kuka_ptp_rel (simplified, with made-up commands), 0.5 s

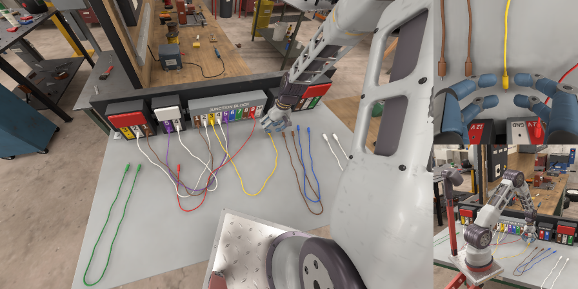R joints -8 42 108 1 29 -109, 777 80 44, 2 1 -100, -45 90 0, 23, tips 18 -19 131, 18 20 130, -18 19 130, -18 -19 131. Torso joints 484. Base. Head 16 55. Camera 242 210 594, 55 16 -82, 28 -96 0

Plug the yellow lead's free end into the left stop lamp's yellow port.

PTP_REL {A1 0.41, A2 2.71, A3 2.18, A4 0.14, A5 -4.90, A6 -0.57}
GRIP(23.2)
